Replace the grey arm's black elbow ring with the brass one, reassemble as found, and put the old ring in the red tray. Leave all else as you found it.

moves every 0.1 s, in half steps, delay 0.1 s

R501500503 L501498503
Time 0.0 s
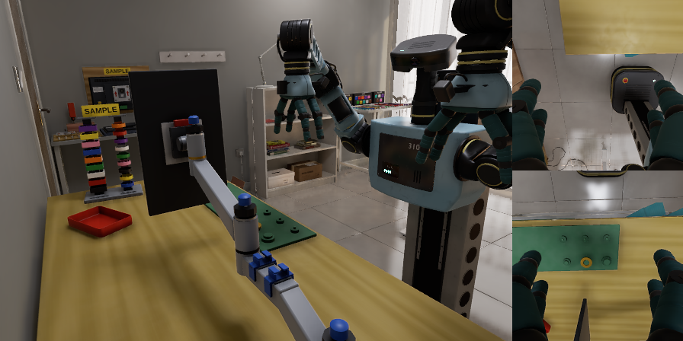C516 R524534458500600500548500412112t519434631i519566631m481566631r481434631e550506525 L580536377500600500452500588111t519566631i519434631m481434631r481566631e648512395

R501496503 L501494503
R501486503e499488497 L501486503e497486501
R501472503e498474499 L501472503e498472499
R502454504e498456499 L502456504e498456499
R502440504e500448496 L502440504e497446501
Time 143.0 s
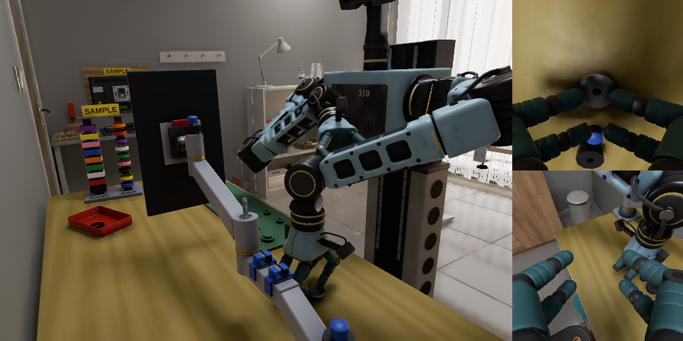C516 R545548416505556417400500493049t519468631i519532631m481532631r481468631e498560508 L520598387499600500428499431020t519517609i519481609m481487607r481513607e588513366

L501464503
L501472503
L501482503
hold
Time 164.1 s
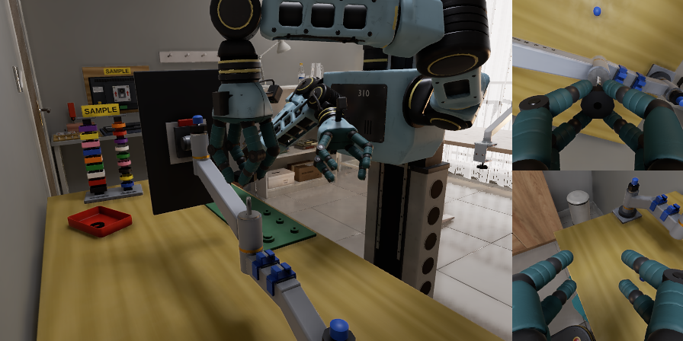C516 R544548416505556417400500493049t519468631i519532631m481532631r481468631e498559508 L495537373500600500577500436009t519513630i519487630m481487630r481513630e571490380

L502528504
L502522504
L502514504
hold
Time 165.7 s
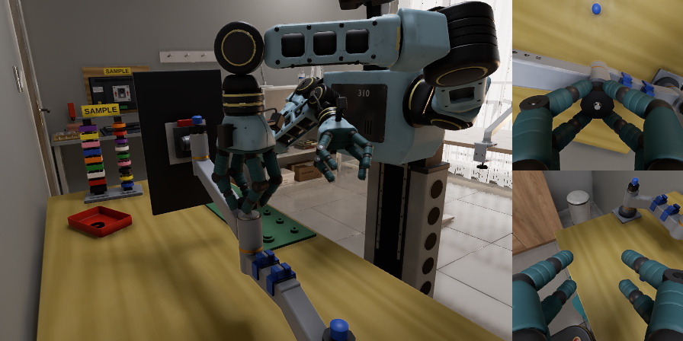C516 R545548416505556417400500493049t519468631i519532631m481532631r481468631e498559508 L495547373500600500577500436009t519513630i519487630m481487630r481513630e572493377

hold
Lt500494498i501511495m501511496r501488495
Li501512495m501511496r501487495
Li501512495m501511496r501487495
Li501512495r501487494
L502502501500504500500t499492497i501514494m501514494r501484493
L501502503500516500500t499490496i501517492m501516493r501482491
L499500502500536500500i501517492m501517492r501481491
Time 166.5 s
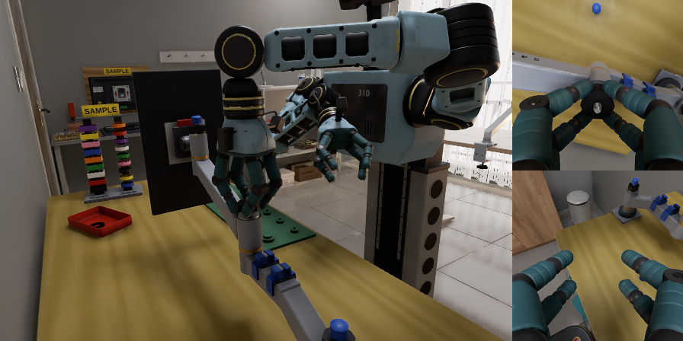C516 R545548416505556417400500493049t519468631i519532631m481532631r481468631e498559508 L495548373500600500576500436009t519512630i519487630m481487630r481513630e572493377

L499500502500574500500i501517492m501516493
L499500502500608500500i501517492m501516493r501482492
L501500503500634500500e499508497
L501500503498646499500
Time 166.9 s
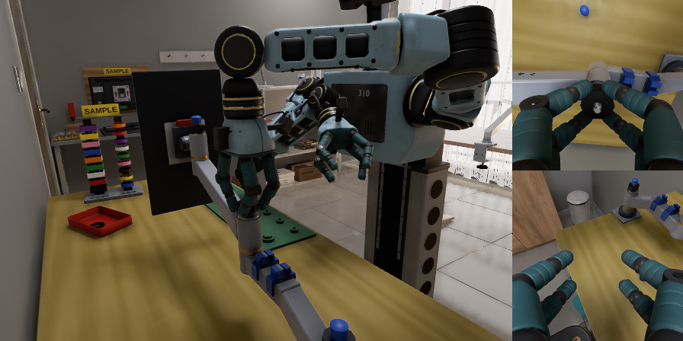C516 R545548416505556417400500493049t519468631i519532631m481532631r481468631e498559508 L495548373500600500553500415008t519512630i519487630m481488630r481513630e572494377

L501500503498652499500
L501500503498652499500
L501500503500652500500
L501500503500652500500
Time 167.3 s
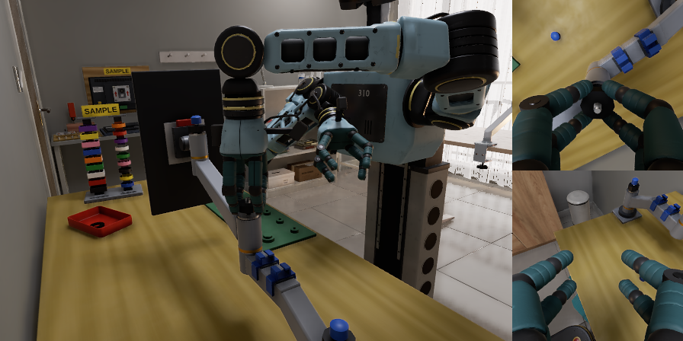C516 R545548416505556417400500493049t519468631i519532631m481532631r481468631e498559508 L495548373500600499477500403008t519512629i519487630m481487630r481513630e572496376

L501500503500652500500
L500500504498652499500
L500500504498652499500e494504501
L500498504498652499500
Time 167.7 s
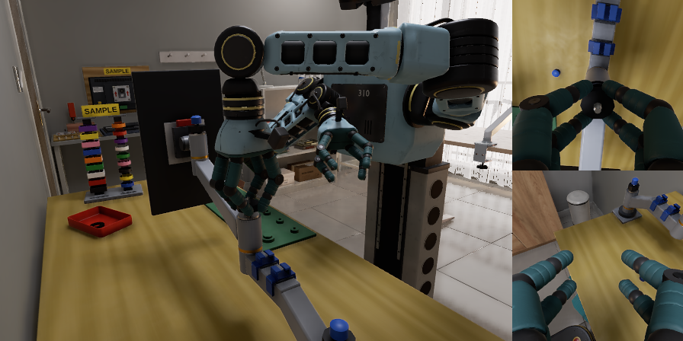C516 R545548416505556417400500493049t519468631i519532631m481532631r481468631e498559508 L495548373500600500413500451008t519512629i519487630m481487630r481513630e572498375

L501498503500652500500
L501498503500652500500
L501498503500652500500
L501500503498652499500t500491496i501516493m501515493r501483492
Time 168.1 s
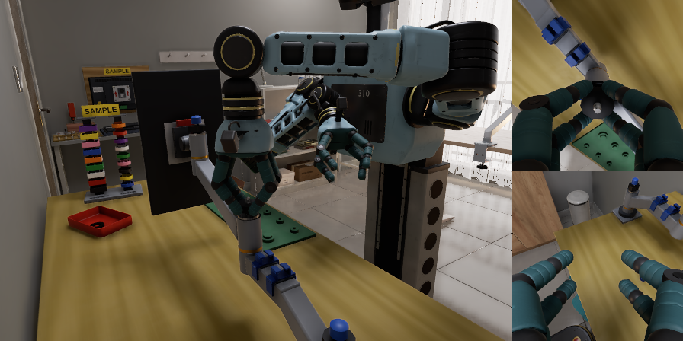C516 R545548416505556417400500493049t519468631i519532631m481532631r481468631e498560508 L495548373500600500405500530008t519512629i519487630m481487630r481513630e571499375

L501498503498652499500
L501498503500652500500
L501498503500652500500i501517492m501516493r501482491
L501498503500652500500e496506500
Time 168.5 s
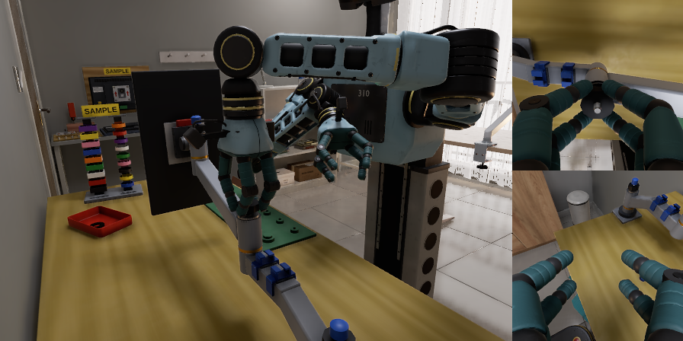C516 R545548416505556417400500493049t519468631i519532631m481532631r481468631e498560507 L495548373500600499457501590008t519512629i519487630m481487630r481513630e571501375

L501498503498652499500
L501498503498652499500
L501498503498652499500
L501498503500644500500
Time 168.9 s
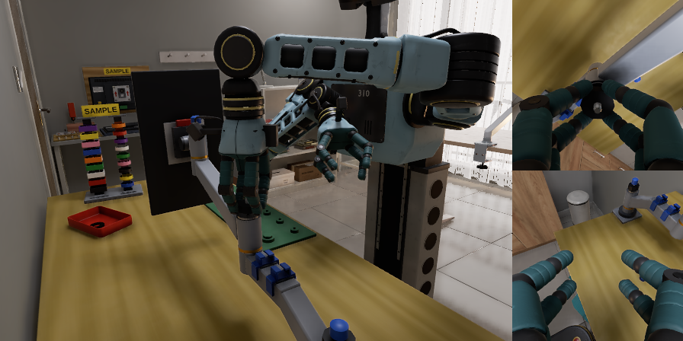C516 R544548416505556417400500493049t519468631i519532631m481532631r481468631e498560507 L495548373500600499537501593008t519512629i519487630m481488630r481513630e571502374

L501498503500606500500
L501498503500562500500
hold
hold
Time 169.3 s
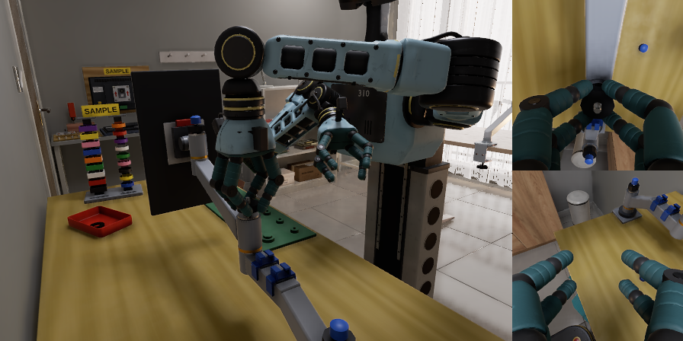C516 R545548416505556417400500493049t519468631i519532631m481532631r481468631e498560507 L495548373499600499585501553008t519512629i519487630m481488630r481513630e571503374

hold
hold
L497498501
L496498500
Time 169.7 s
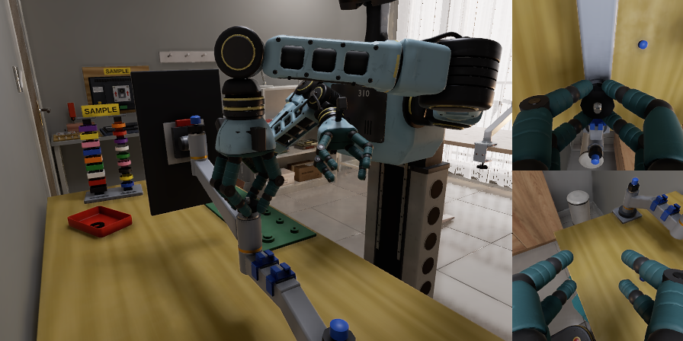C516 R545548416505556417400500493049t519468631i519532631m481532631r481468631e498560507 L495548373499600499587501550008t519512629i519487630m481488630r481513630e571503374

L491498499
L491498499
L492498497500500500500
Li501517492m501515493r501481491
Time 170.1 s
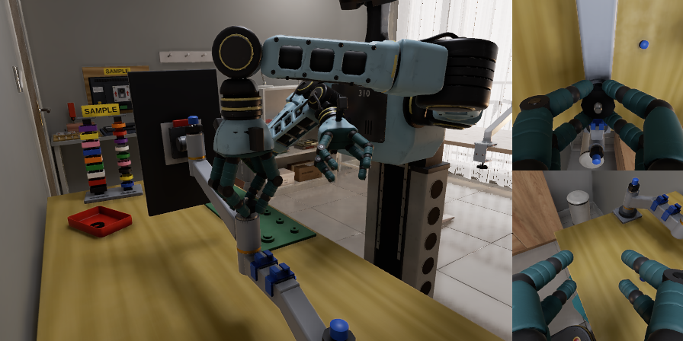C516 R545548416505556417400500493049t519468631i519532631m481532631r481468631e498560507 L494548372500600500587501550008t519512629i519488630m481488630r481513630e570503375

Li501517492m501515493r501481491
Li501517492m501515493r501481491
Li501517492m501515493r501481491
Li501517492m501515493r501481491
Lt499493497i501513494m501512495r501485493
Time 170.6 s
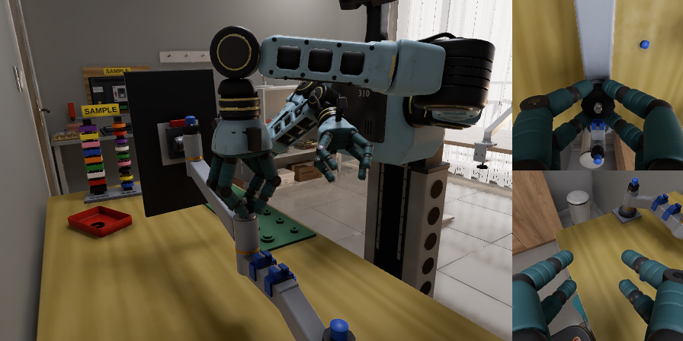C516 R545548416505556417400500493049t519468631i519532631m481532631r481468631e498560508 L494548372500600500587500550008t519512629i519488630m481488630r481513630e570503375

L501500503500498500500t500498499i500504498m500504498r500495498
L501500503500494500500t500501500i500499500m500499500r500501500
L502500504500478500500t500503500i500497500m500497500r500503500
L502500504500458500500t500504500i500495500m500495500r500505500
L501500503500422500500t500512501i500487501m500487501r500513501e498494503
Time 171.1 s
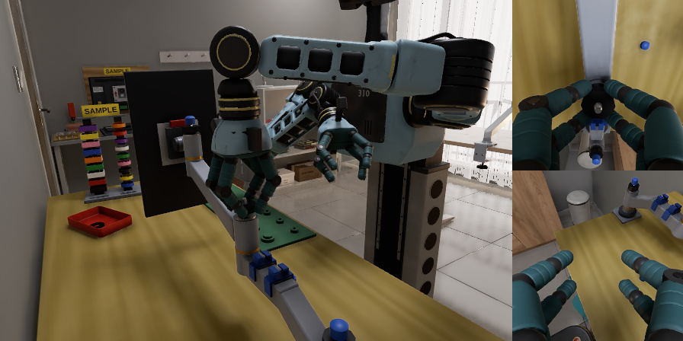C516 R545548416505556417400500493049t519468631i519532631m481532631r481468631e498560508 L494548372500600500585500553012t519514630i519486630m481486630r481515630e570503375

L501500503499388502500t500513501i500486501m500485501r500514501
L501498503499364502500t500508501i500491501m500491501r500508501
L502498504499354502500
L502498504501348503500
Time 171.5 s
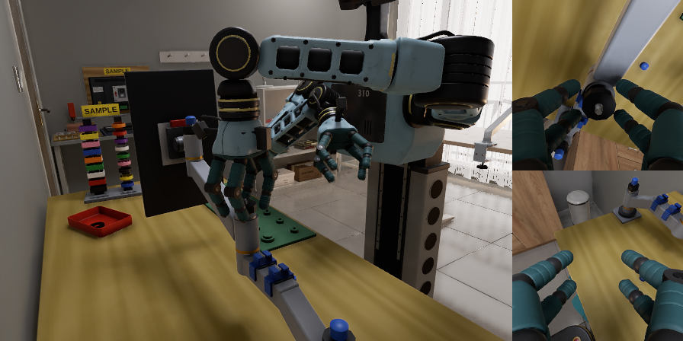C516 R544548416505556417400500494049t519468631i519532631m481532631r481468631e498560507 L494548372500600499549501587037t519527631i519474631m481473631r481527631e570502375

L501498503501346503500r500499500e498490503
L501498503501346503500
L501498503500346500500
L502498504502346501500
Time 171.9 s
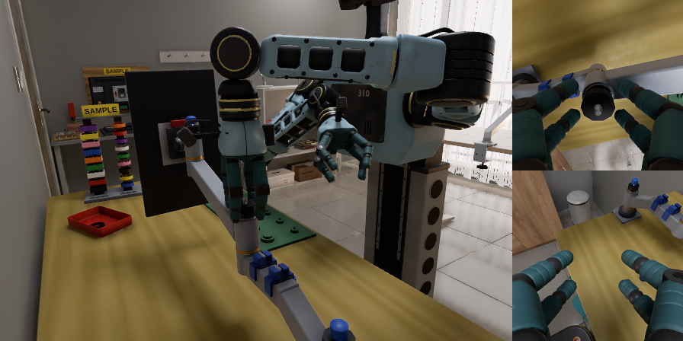C516 R544548416505556417400500493049t519468631i519532631m481532631r481468631e498560507 L494548372500600499469500595038t519527631i519473631m481473631r481527631e570501375

L502498504500346500500
L501498503499346502500
L501498503499346502500e497488505
L501498503499346502500
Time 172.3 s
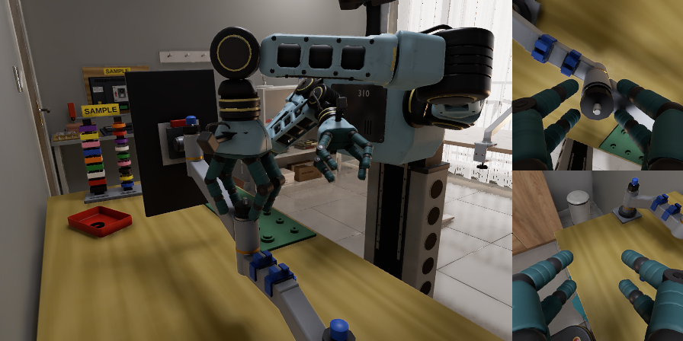C516 R544548416505556417400500493049t519468631i519532631m481532631r481468631e498560507 L494548372500600500409500541038t519527631i519473631m481473631r481527631e570500376

L502498504502346501500
L502498504502346501500
L501498503502346501500
L501498503500346500500e497488508
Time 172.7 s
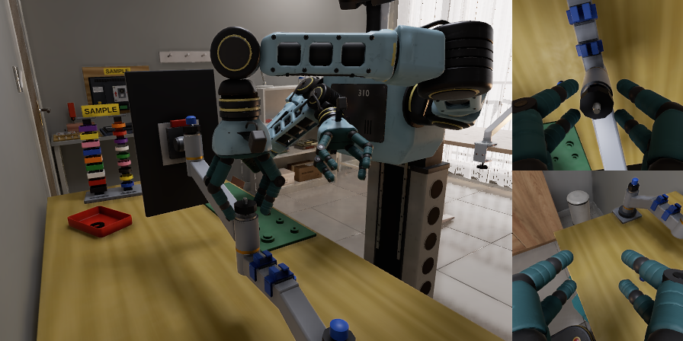C516 R544548416505556417400500493049t519468631i519532631m481532631r481468631e498559508 L494548372500600500408500460038t519527631i519473631m481473631r481527631e570498376

L501498503500346500500
L501498503500346500500
L502498501499346502500
L501498503499346502500
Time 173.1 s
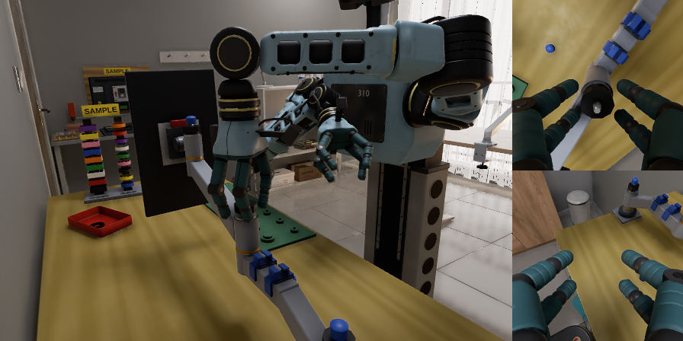C516 R544548416505556417400500493049t519468631i519532631m481532631r481468631e498559508 L494548372500600500468500405038t519527631i519473631m481473631r481527631e570496377

L502500504499350502500t499494500i500506500m500506500r500494500
L502500504502368501500t499488500i500512500m500512500r500488500
L502498504502392501500t500488500i500512500m500512500r500488500e496488507
L501498503502426501500t500492497i500513496m500513496r500488496
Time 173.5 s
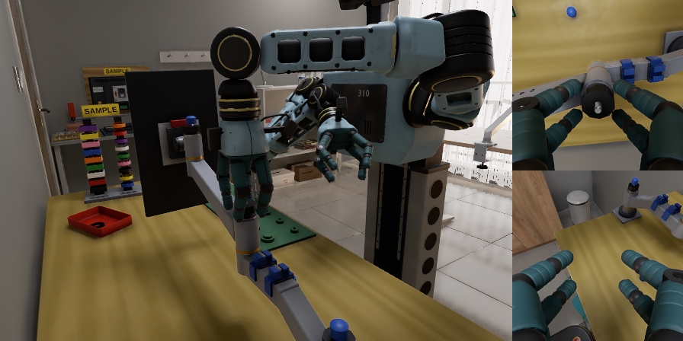C516 R544548416505556417400500493049t519468631i519532631m481532631r481468631e498559507 L494548372500600499546499411027t518521631i519478631m481477631r481522631e571495377

L501498503500460500500t501500500i500504500m500504500r500496500
L501498503500500500500t500492497i500511496m500510496r500490496
L501496503498536499500t500485495i500518493m500517493r500483493
L501498503500576500500t500481492i500524488m500523488r500476488
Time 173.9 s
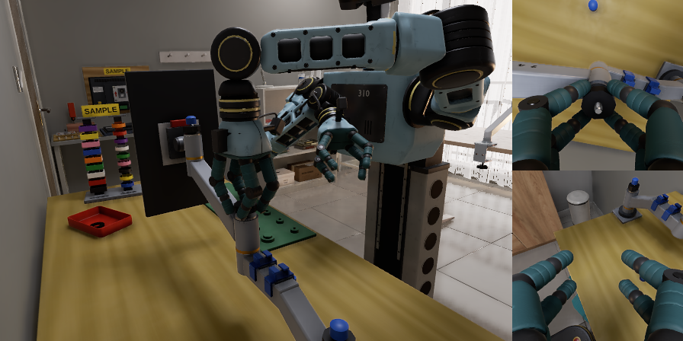C516 R545548416505556417400500493049t519468631i519532631m481532631r481468631e498560507 L494548372500600500570500429014t519516631i519486630m481486630r481514630e570494378

L501496503500610500500t500485493i500522489m500520490r500479489
L501496503500632500500t499488495i500519491m500516492r500483492
L501496503498644499500
L501496503498648499500i500519490m500517491
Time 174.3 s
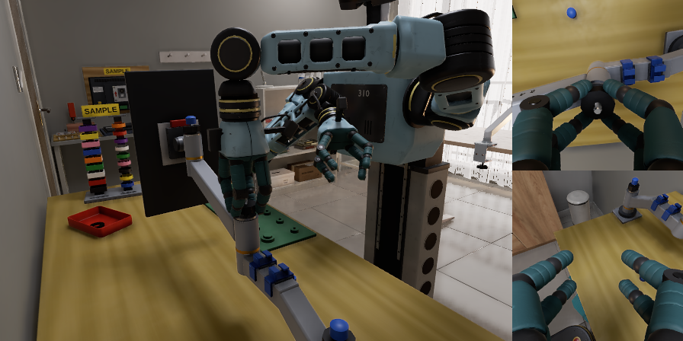C516 R544548416505556417400500493049t519468631i519532631m481532631r481468631e498560507 L494548372500600500528500404010t520513630i519487630m481488630r481511630e571495377

L501496503498648499500t499488495i500520490r500482491
L501496503500648500500i500519491m500517492r500484492
L501496503500648500500t499489495i500518491m500516492e498506499
L501496503498648499500t499489496m500515493r500485493
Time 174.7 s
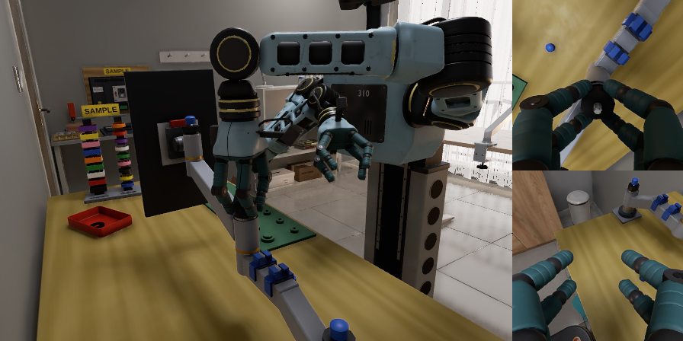C516 R544548416505556417400500493049t519468631i519532631m481532631r481468631e498560507 L494548372500600500451500413010t519513630i519487630m481488630r481511630e570498376

L501496503498650499500t499490496i500517492
L501496503498650499500
L501496503500650500500
L501496503500648500500m500514493r500486493
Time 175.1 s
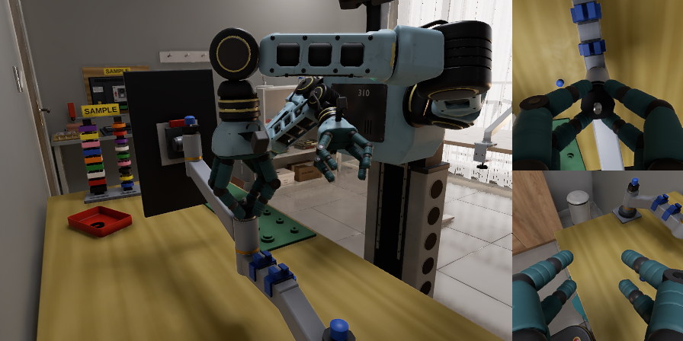C516 R545548416505556417400500493049t519468631i519532631m481532631r481468631e498559508 L494548372500600499403500475010t519513630i519487630m481488630r481511630e570498376

L501496503500648500500
L501496503500648500500
L501496503500650500500
L501496503500650500500e496500502
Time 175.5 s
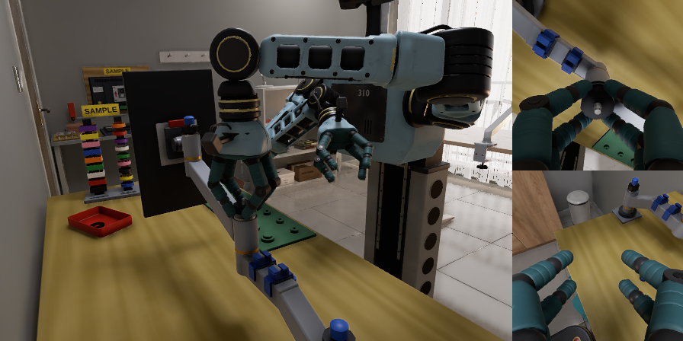C516 R544548416505556417400500493049t519468631i519532631m481532631r481468631e498559508 L494548372500600500415500552010t519513630i519487630m481488630r481511630e570500375

L501496503500650500500
L501496503500648500500
L501496503500648500500
L500496504498648499500
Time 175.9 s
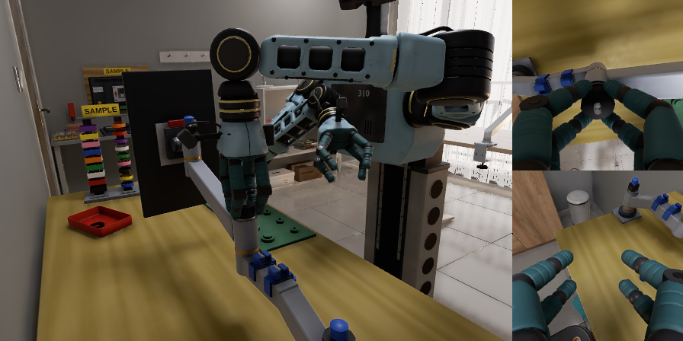C516 R545548416505556417400500493049t519468631i519532631m481532631r481468631e498560508 L494548372500600500479500598010t519513630i519487630m481488629r481511630e570501375

L500496504498650499500
L500496504500650500500
L501494506500642500500
L501494506500604500500
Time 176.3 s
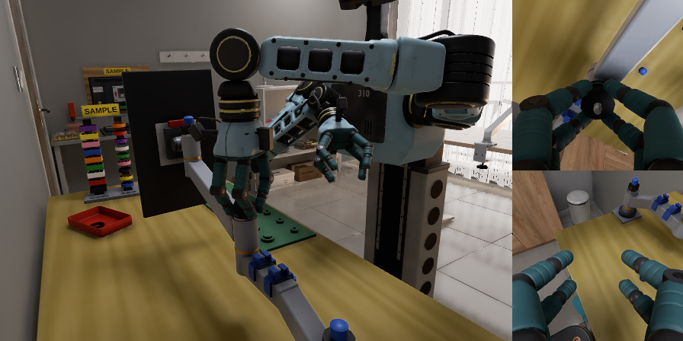C516 R545548416505556417400500493049t519468631i519532631m481532631r481468631e498560507 L494549372500600499555501583010t519513630i519487630m481488629r481512630e570502375

L501494506500560500500
L501494506500526500500
hold
hold
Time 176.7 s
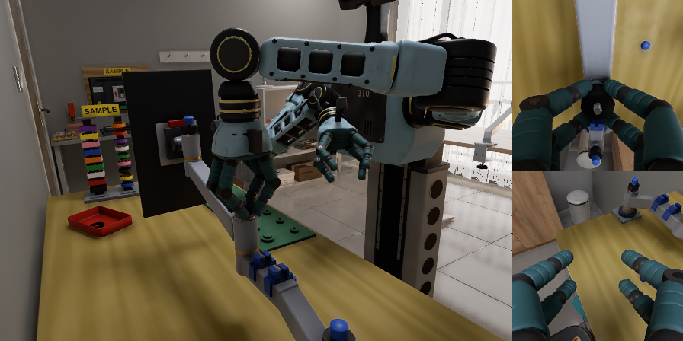C516 R544548416505556417400500493049t519468631i519532631m481532631r481468631e498560508 L494549372500600500586500551010t519513630i519487630m481488629r481511630e570503375

hold
L501496506500498500500t500492497i501514494m501512495r501488495
L501496506500494500500t500497499i500505498m500504498r500496498
L501496506500478500500t500501500i500499500m500499500r500501500
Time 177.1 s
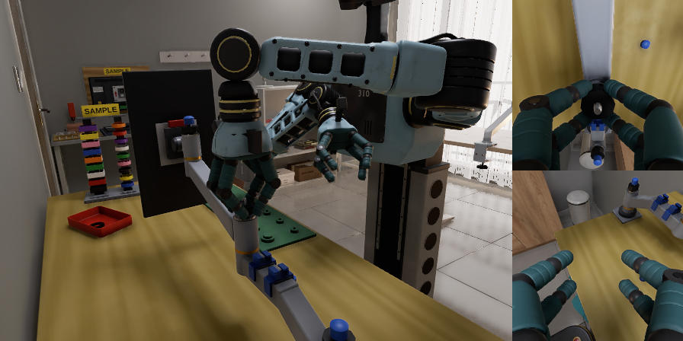C516 R544548416505556417400500493049t519468631i519532631m481532631r481468631e498560508 L494549372500600500587500550010t519514630i519487630m481488629r481512630e570503375

L500496504500458500500t500503500i500497500m500497500r500503500
L500498504500424500500t500505500i500495500m500496500r500505500
L500498504500392500500t500512500i500487500m500488501r500514501e497492505
L501498506499368502500m500486501r500516501
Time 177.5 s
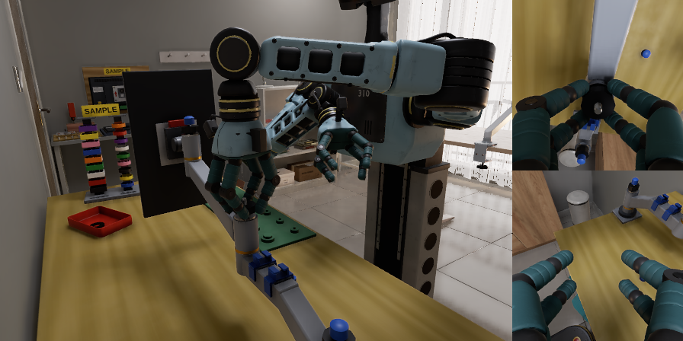C516 R545548416505556417400500493049t519468631i519532631m481532631r481468631e498560508 L494548372500600500571500570020t519519630i519483630m481483630r481515630e570503375

L502498504499358502500t499506501i500492501m500491501r500516501
L501498503499356502500i500497500r500505500
L502498501502354501500r500499500
L501498503502354501500
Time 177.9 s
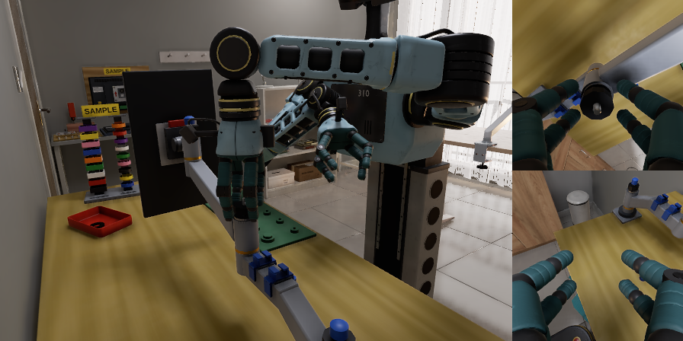C516 R544548416505556417400500494049t519468631i519532631m481532631r481468631e498560508 L494548372500600499504501600038t518527631i519473631m481473631r481530631e570502375

L502498504501354503500e501488503
L502498504499354502500
L502498504499354502500
L501500503500354500500
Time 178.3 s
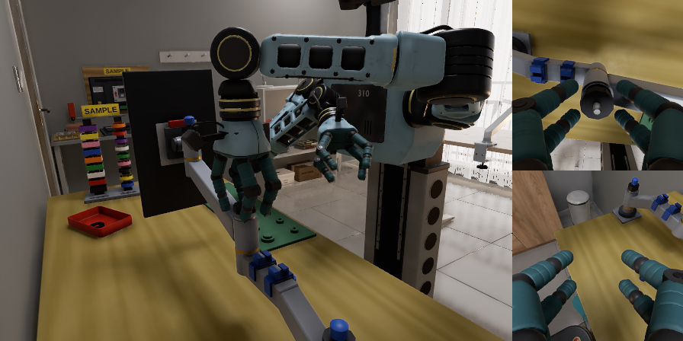C516 R544548416505556417400500493049t519468631i519532631m481532631r481468631e498560507 L494548372500600499432500573038t518527632i519473631m481473631r481527631e570500375

L501500503502354501500
L501498503500354500500
L502498501500354500500
L502498501500354500500
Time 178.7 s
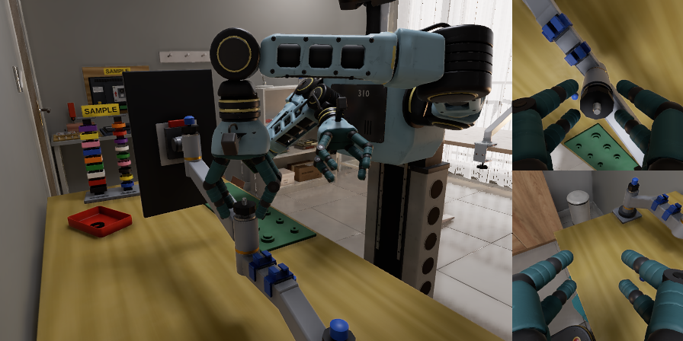C516 R544548416505556417400500493049t519468631i519532631m481532631r481468631e498560507 L494548372500600500400500503038t518527632i519473631m481473631r481527631e570499376

L501498503499352502500e498488506
L501498503499352502500
L502498504499354502500
L502498504502354501500
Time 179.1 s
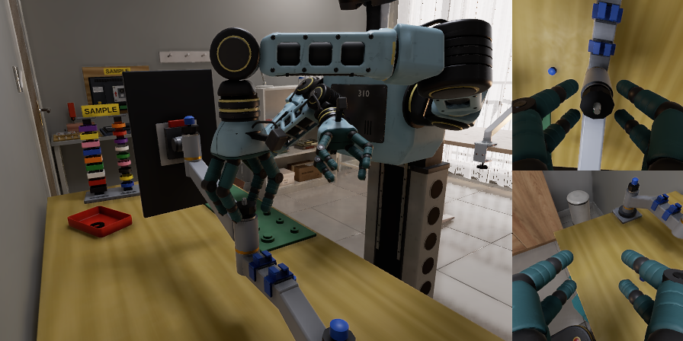C516 R544548416505556417400500493049t519468631i519532631m481532631r481468631e498560507 L494548372500600499428499431038t518527632i519473631m481473631r481527631e570498376

L502498504502354501500
L501498503502354501500
L501498503499354502500
L501498503500354500500e497486508
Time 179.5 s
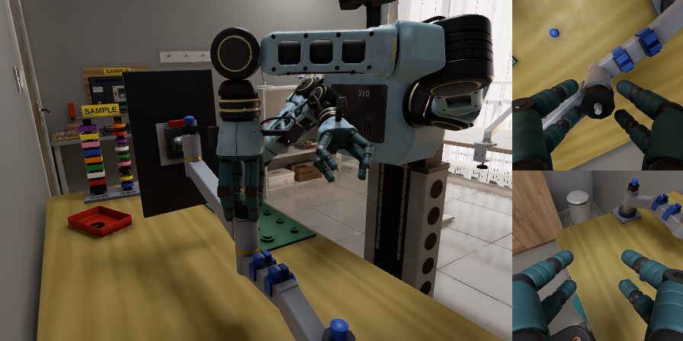C516 R544548416505556417400500493049t519468631i519532631m481532631r481468631e498560507 L494548372500600500498500400038t518527632i519473631m481473631r481527631e571497377

L501498503500356500500t500493499i500505500m500506500r500495500
L501498503500372500500t500487499i500511500m500512500r500488500
L501498503499394502500t500489500i500511500m500512500
L502500501499428502500t500495500i500506500m500505500r500495500
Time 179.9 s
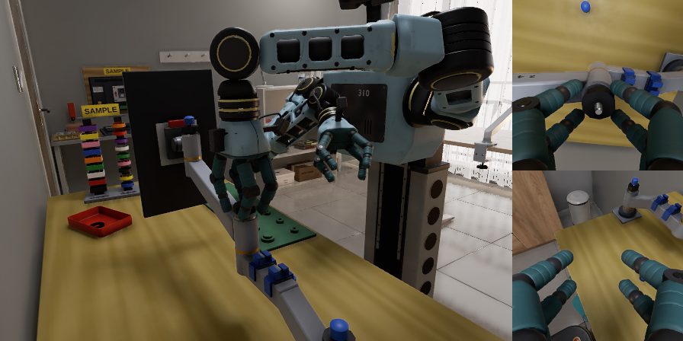C516 R544548416505556417400500493049t519468631i519532631m481532631r481468631e498559508 L494548372500600499567499426022t518518631i519479631m481480631r481520631e570494378

Lt500501500i500504500m500504500r500495500
L502498504500500500500t500495498i500505498m500507498r500494498
L501498503500536500500t500486495i500517493m500519492r500482493
L501498503500578500500t500482493i500522490m500523489r500478490
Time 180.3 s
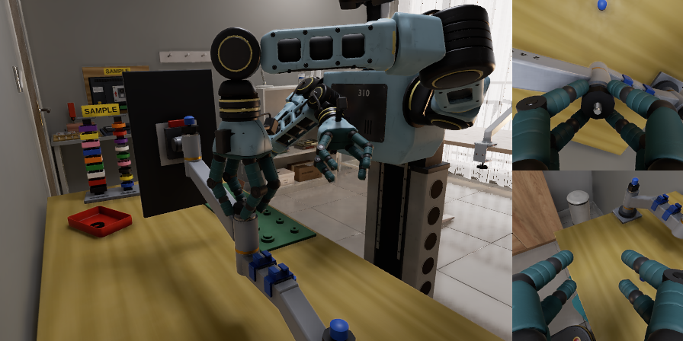C516 R544548416505556417400500493049t519468631i519532631m481532631r481468631e498559508 L494548372500600499580500440016t518516631i519484630m481485631r481515631e570494378

L501498503500614500500t500484493i500521490m500523489r500479490
L501496506500638500500t500486494i500518492m500519491r500483492
L501496506498648499500i500518492m500519491
L502496504498652499500m500520490r500482491e496508500
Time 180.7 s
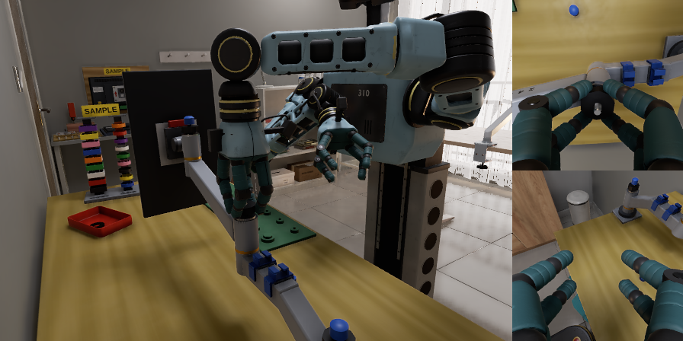C516 R544548416505556417400500493049t519468631i519532631m481532631r481468631e498559508 L494549372500600500533500406009t519513630i519487630m481487630r481511630e571495377

L502496504498654499500t499486494i500519491
L501496503498654499500t499487495i500518492m500519491r500483492
L501496503498654499500t499488495i500517492m500518491r500484492
L501496503498654499500i500516493m500517492r500485493
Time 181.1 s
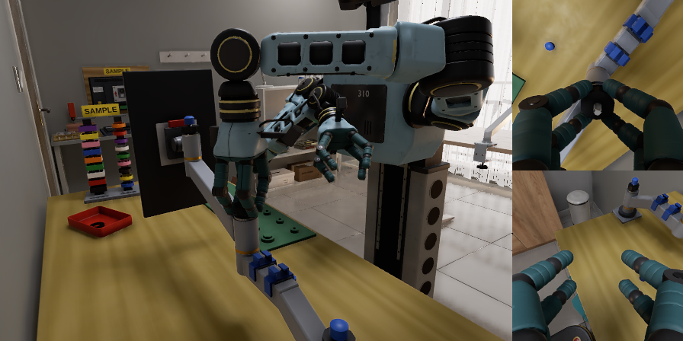C516 R544548416505556417400500493049t519468631i519532631m481532631r481468631e498560507 L494549372500600500453500412009t520513630i519487630m481487630r481511630e571497376

L501496503498654499500i500515493r500486493
L501496503498654499500t499489496i500515494m500516493r500486494
L501496503500654500500i500514494r500487494e496506500
L501496503500654500500t499490496
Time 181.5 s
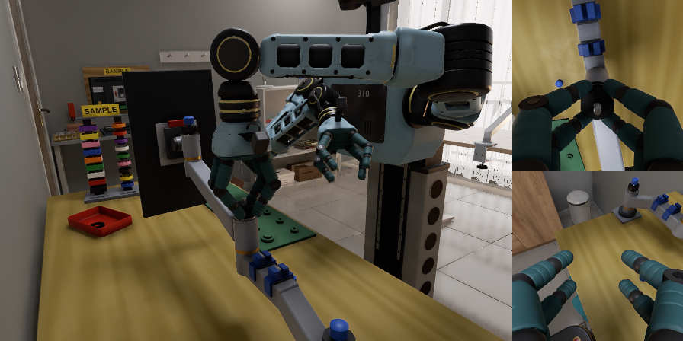C516 R544548416505556417400500493049t519468631i519532631m481532631r481468631e498560507 L494549372500600499403500475010t520513630i519487630m481487630r481511630e570499376

L501496503498654499500t499490496i500514494m500515493r500488494
L501496503498654499500i500513495m500514494r500489495
L501496503498654499500t499491497i500512496m500513495
L501496503500654500500i500511496r500490496
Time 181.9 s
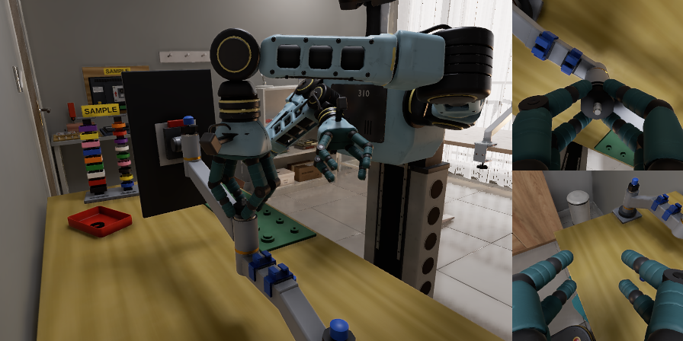C516 R545548416505556417400500493049t519468631i519532631m481532631r481468631e498560507 L494549372500600499416500555010t520513630i519486630m481487630r481512630e570500376

L501496503500654500500t499492497m500512495
L501496503500654500500i500510496m500512495r500491496
L501496503498654499500t499493498i500509497m500510496r500492497e494504501
L502496504498654499500t499494498i500508497m500509497r500493498
